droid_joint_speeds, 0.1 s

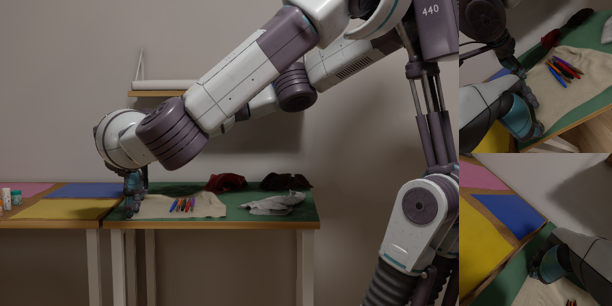R joints 72 -8 -74 41 17 -77 92, 850 131 785, 1 -1 -100, 81 -59 1, 0, tips 22 47 154, 30 62 155, 6 60 155. L joints 43 44 -40 85 69 -53 -30, 707 276 783, 1 0 -100, -68 74 -1, 37, tips 22 -29 153, 30 -87 155, 6 -87 154. Torso joints 540. Base. Camera -784 1398 1202, 69 -71 -14, -72 -70 -1

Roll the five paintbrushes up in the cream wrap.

[0.00, 0.00, 0.00, 0.00, 0.00, 0.00, 0.00, 1.00, 0.000, 0.000, 0.000, 0.000, 0.000, 0.000, 0.000, 0.000, 0.000, -0.01, -0.01, 0.00, -0.02, 0.00, 0.02, -0.02, 0.68, 0.000, 0.000, 0.000, 0.000, 0.000, 0.000, 0.000, 0.000, 0.000, 0.000, 0.000, 0.000, 0.00]
